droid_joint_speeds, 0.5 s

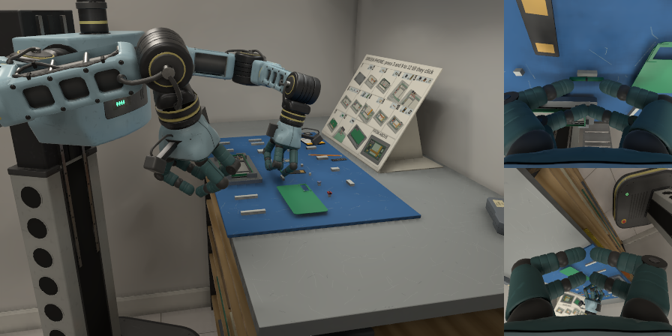R joints 78 85 -66 112 108 -88 -140, 418 -321 139, 7 33 -94, -98 19 0, 4, tips 19 -10 109, 19 10 109, -19 9 109, -19 -10 109. L joints 80 30 -86 87 -81 91 -8, 450 80 23, -28 -13 -95, 43 -90 0, 27, tips 19 20 109, 19 -23 109, -19 -6 108, -19 6 108. Torso joints 651. Base. Camera 651 -918 401, -23 91 -33, 97 24 -1

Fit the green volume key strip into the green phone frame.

[0.00, 0.00, 0.00, 0.00, 0.00, 0.00, 0.00, 0.97, 0.000, 0.000, 0.000, 0.000, 0.000, 0.000, 0.000, 0.000, 0.000, 0.000, 0.000, 0.000, 0.07, 0.01, 0.05, 0.02, 0.06, 0.08, 0.04, 0.89, 0.000, 0.000, 0.000, 0.000, 0.000, 0.000, 0.000, 0.000, 0.000, 0.000, 0.000, 0.000, 0.000, 0.000, 0.000, 0.000]
